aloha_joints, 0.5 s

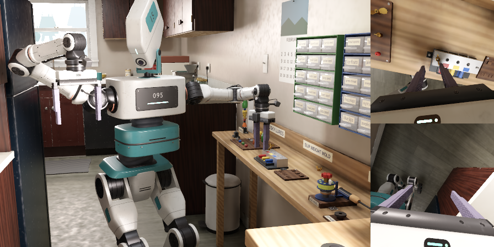R joints 19 121 9 116 -49 101 -153, 282 -383 276, 0 0 -100, 0 -100 0, 128. L joints 120 104 -111 123 -92 98 -71, 297 463 61, 3 -1 -100, 100 -1 3, 47. Torso joints 239. Base. Camera 1605 -786 510, -83 53 -19, 54 84 -1
[2.094, 1.820, -1.946, 2.143, -1.603, 1.718, -1.240, 0.37, 0.335, 2.120, 0.162, 2.026, -0.856, 1.764, -2.664, 1.00, 0.239, 0.000, 0.000, 0.000]

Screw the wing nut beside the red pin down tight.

[2.124, 1.837, -1.963, 2.151, -1.611, 1.728, -1.248, 0.34, 0.334, 2.121, 0.163, 2.026, -0.856, 1.764, -2.664, 1.00, 0.238, -0.001, 0.000, 0.002]
